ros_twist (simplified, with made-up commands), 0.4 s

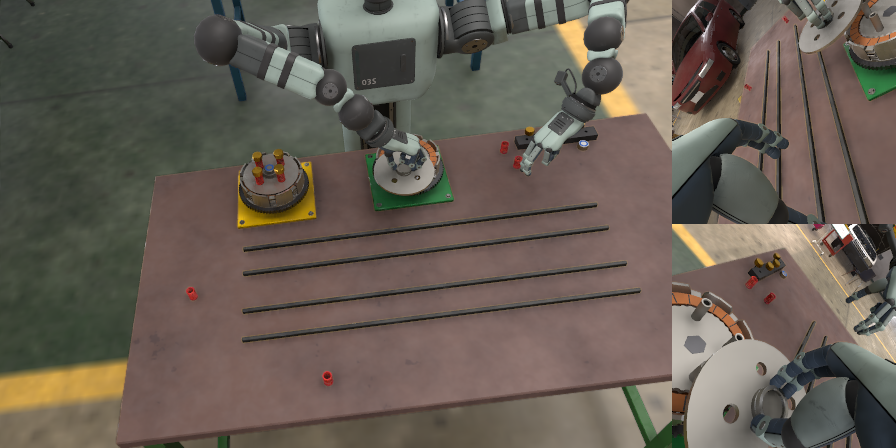R 365 6 137, -1 -1 -100, 3 100 -1, 27, tips 14 20 104, 20 59 105, 5 60 105, -9 36 47. L 430 286 166, -1 -1 -100, -48 88 0, 75, tips 13 5 104, 20 -83 105, 5 -83 105, -8 -34 55. Base. Camera 1249 -145 1052, -63 -1 -78, 9 99 -9

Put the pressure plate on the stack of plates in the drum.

right_twist: {linear: {x: -0.010, y: 0.005, z: 0.004}, angular: {x: -0.01, y: -0.01, z: 0.00}}
right_gripper: {position: 0.012}
right_thumb: {thumb_x: -0.004, thumb_y: -0.001, thumb_z: 0.002}
right_index: {index_x: 0.000, index_y: 0.000, index_z: 0.000}
right_middle: {middle_x: 0.000, middle_y: 0.000, middle_z: 0.000}
right_ring: {ring_x: 0.000, ring_y: 0.000, ring_z: 0.000}
left_twist: {linear: {x: -0.011, y: 0.005, z: 0.003}, angular: {x: 0.00, y: -0.01, z: 0.00}}
left_gripper: {position: 0.075}
left_thumb: {thumb_x: 0.000, thumb_y: 0.000, thumb_z: 0.000}
left_index: {index_x: 0.000, index_y: 0.000, index_z: 0.000}
left_middle: {middle_x: 0.000, middle_y: 0.000, middle_z: 0.000}
left_ring: {ring_x: 0.000, ring_y: 0.000, ring_z: 0.000}
cmd_vel: {linear: {x: -0.200, y: 0.054}, angular: {z: 0.012}}
